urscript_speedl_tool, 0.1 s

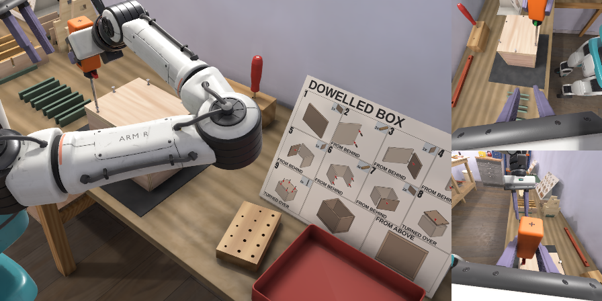R -296 510 915, -51 59 63, 77 -1 64, 42. L -442 580 1042, 40 90 -17, -41 1 -91, 37. Base. Camera 812, 1 65 76, 100 -1 0

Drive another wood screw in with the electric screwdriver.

speedl(in_tool([0.002, 0.000, 0.004, 0.00, 0.00, 0.00]), a=5) # right
rq_move(191) # right
speedl(in_tool([0.000, 0.000, 0.000, 0.00, 0.00, 0.00]), a=5) # left
rq_move(182) # left
set_base([0.000, 0.000, 0.00])
